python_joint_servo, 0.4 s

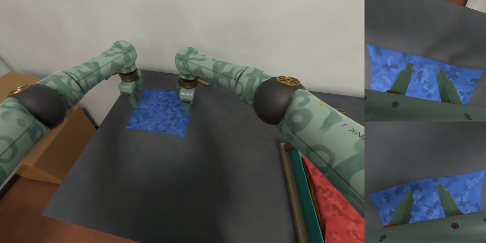R joints 87 -4 -90 36 111 -97 -9, 610 -24 42, -1 -1 -100, -98 18 1, 46. L joints 83 14 -74 41 103 -103 -43, 647 195 42, 0 1 -100, 98 -18 0, 46. Torso joints 289. Base. Head 0 52. Camera 161 0 517, 62 0 -79, 0 -100 0
right.servo_j([1.515, -0.076, -1.567, 0.637, 1.941, -1.701, -0.148])
right.gripper.move(0.046)
left.servo_j([1.440, 0.247, -1.298, 0.712, 1.791, -1.796, -0.747])
left.gripper.move(0.046)
torso.move(0.289)
base.move(0.000, 0.000, 0.000)
head.move(-0.001, 0.906)

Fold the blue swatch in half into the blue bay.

right.servo_j([1.477, -0.135, -1.564, 0.508, 1.905, -1.651, -0.228])
left.servo_j([1.416, 0.199, -1.291, 0.608, 1.751, -1.728, -0.830])
